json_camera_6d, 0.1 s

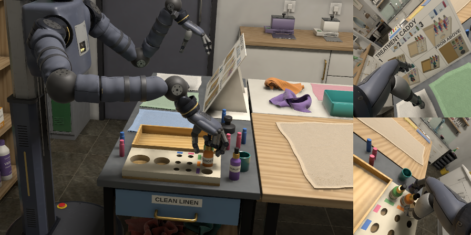R 94 99 1384, -4 92 38, 99 7 -9, 47, tips 15 16 124, 24 78 125, 6 78 125, -10 40 66, -21 39 59. L 81 -291 2018, -4 93 38, -99 -8 9, 96, tips 15 12 123, 21 -106 124, 4 -106 125, -12 -107 122, -28 -104 102. Base. Camera 689, 4 -93 -38
{"right": {"position": [0.094, 0.099, 1.384], "rotation": [0.107, -0.375, 0.921, 0.994, 0.073, -0.085], "gripper": 0.047, "thumb": [0.015, 0.016, 0.124], "index": [0.024, 0.078, 0.125], "middle": [0.006, 0.078, 0.125], "ring": [-0.010, 0.040, 0.066], "little": [-0.021, 0.039, 0.059]}, "left": {"position": [0.081, -0.291, 2.018], "rotation": [-0.113, 0.371, -0.922, -0.993, -0.077, 0.090], "gripper": 0.096, "thumb": [0.015, 0.012, 0.123], "index": [0.021, -0.106, 0.124], "middle": [0.004, -0.106, 0.125], "ring": [-0.012, -0.107, 0.122], "little": [-0.028, -0.104, 0.102]}, "base": [0.000, 0.000, 0.000]}

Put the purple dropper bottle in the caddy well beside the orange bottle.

{"right": {"position": [0.095, 0.074, 1.373], "rotation": [0.106, -0.375, 0.921, 0.994, 0.073, -0.085], "gripper": 0.047, "thumb": [0.015, 0.015, 0.124], "index": [0.024, 0.078, 0.125], "middle": [0.006, 0.078, 0.125], "ring": [-0.010, 0.040, 0.065], "little": [-0.021, 0.040, 0.059]}, "left": {"position": [0.081, -0.292, 2.018], "rotation": [-0.113, 0.371, -0.922, -0.993, -0.077, 0.090], "gripper": 0.096, "thumb": [0.015, 0.012, 0.123], "index": [0.021, -0.106, 0.124], "middle": [0.004, -0.106, 0.125], "ring": [-0.012, -0.107, 0.122], "little": [-0.028, -0.104, 0.102]}, "base": [0.000, 0.000, 0.000]}
